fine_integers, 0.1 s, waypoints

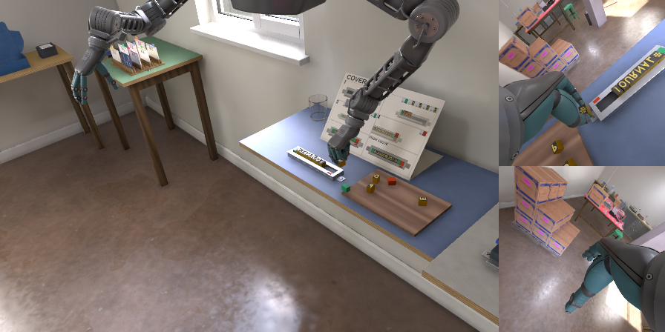R 583 -255 430, 0 0 -100, 100 0 0, 96, tips 15 -12 123, 21 106 124, 4 106 125, -13 107 122. L 60 293 72, -9 3 -100, -94 34 10, 10, tips 15 -29 124, 15 -63 126, 7 -44 63, -10 -42 56. Base. Camera 1063 957 891, -54 -63 -56, -68 72 -14
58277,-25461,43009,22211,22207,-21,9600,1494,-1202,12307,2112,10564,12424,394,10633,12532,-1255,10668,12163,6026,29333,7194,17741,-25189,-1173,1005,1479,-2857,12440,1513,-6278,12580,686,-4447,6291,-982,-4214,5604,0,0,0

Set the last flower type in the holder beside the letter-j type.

58315,-25435,42924,22211,22212,-8,9600,1492,-1200,12307,2112,10562,12425,393,10631,12533,-1256,10666,12164,5535,23332,5694,19284,-23218,-2088,0,1603,-4350,12038,1714,-4822,12138,685,-4466,6247,-979,-4236,5580,6,-4,-8
